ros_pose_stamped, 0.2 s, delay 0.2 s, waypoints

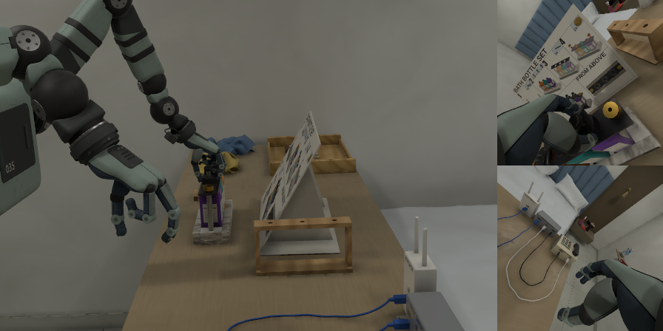R 473 -363 306, -1 1 -100, 98 -19 -1, 55, tips 12 6 104, 20 73 105, 5 73 106, -8 34 56. L 418 410 157, -1 0 -100, -95 -33 1, 29, tips 13 -19 104, 20 -61 106, 5 -60 105, -9 -34 52. Base. Camera 709 -1155 603, -12 96 -26, 99 11 -5
right_pose: {position: {x: 0.4727, y: -0.3631, z: 0.3065}, orientation: {x: -0.772, y: -0.636, z: 0.001, w: 0.004}}
right_gripper: {position: 0.0547}
right_thumb: {thumb_x: 0.0120, thumb_y: 0.0056, thumb_z: 0.1044}
right_index: {index_x: 0.0201, index_y: 0.0732, index_z: 0.1054}
right_middle: {middle_x: 0.0048, middle_y: 0.0727, middle_z: 0.1056}
right_ring: {ring_x: -0.0081, ring_y: 0.0338, ring_z: 0.0555}
left_pose: {position: {x: 0.4184, y: 0.4098, z: 0.1570}, orientation: {x: 0.814, y: -0.581, z: -0.001, w: 0.003}}
left_gripper: {position: 0.0290}
left_thumb: {thumb_x: 0.0132, thumb_y: -0.0187, thumb_z: 0.1042}
left_index: {index_x: 0.0199, index_y: -0.0609, index_z: 0.1055}
left_middle: {middle_x: 0.0051, middle_y: -0.0599, middle_z: 0.1054}
left_ring: {ring_x: -0.0086, ring_y: -0.0337, ring_z: 0.0518}
base: {forward: 0.0000, left: 0.0000, turn_left: 0.000}

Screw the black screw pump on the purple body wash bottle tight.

right_pose: {position: {x: 0.4724, y: -0.3621, z: 0.3069}, orientation: {x: -0.772, y: -0.635, z: 0.002, w: 0.005}}
right_gripper: {position: 0.0543}
right_thumb: {thumb_x: 0.0122, thumb_y: 0.0062, thumb_z: 0.1051}
right_index: {index_x: 0.0201, index_y: 0.0729, index_z: 0.1054}
right_middle: {middle_x: 0.0048, middle_y: 0.0723, middle_z: 0.1057}
right_ring: {ring_x: -0.0081, ring_y: 0.0338, ring_z: 0.0556}
left_pose: {position: {x: 0.4179, y: 0.4123, z: 0.1560}, orientation: {x: 0.532, y: -0.847, z: 0.002, w: 0.002}}
left_gripper: {position: 0.0144}
left_thumb: {thumb_x: 0.0141, thumb_y: -0.0388, thumb_z: 0.0982}
left_index: {index_x: 0.0190, index_y: -0.0496, index_z: 0.1024}
left_middle: {middle_x: 0.0051, middle_y: -0.0497, middle_z: 0.1014}
left_ring: {ring_x: -0.0086, ring_y: -0.0347, ring_z: 0.0485}
base: {forward: -0.0004, left: 0.0004, turn_left: 0.000}
